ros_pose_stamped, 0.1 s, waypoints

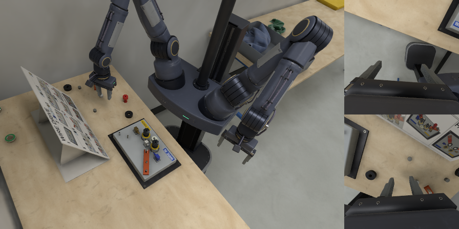R 362 -301 941, 0 0 -100, 32 -95 0, 42. L 241 330 994, 0 0 -100, 0 -100 0, 110. Base. Camera 850 344 1791, -57 -30 -77, -61 78 15
right_pose: {position: {x: 0.3617, y: -0.3012, z: 0.9411}, orientation: {x: -0.987, y: -0.160, z: -0.001, w: 0.002}}
right_gripper: {position: 0.0418}
left_pose: {position: {x: 0.2407, y: 0.3301, z: 0.9943}, orientation: {x: -1.000, y: 0.000, z: 0.002, w: 0.000}}
left_gripper: {position: 0.1100}
base: {forward: 0.0000, left: 0.0000, turn_left: 0.000}

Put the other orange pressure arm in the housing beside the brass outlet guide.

right_pose: {position: {x: 0.3615, y: -0.3015, z: 0.9410}, orientation: {x: -0.988, y: -0.156, z: -0.001, w: 0.000}}
left_pose: {position: {x: 0.2407, y: 0.3299, z: 0.9944}, orientation: {x: -1.000, y: 0.000, z: 0.001, w: 0.000}}
base: {forward: -0.0003, left: 0.0048, turn_left: -0.040}
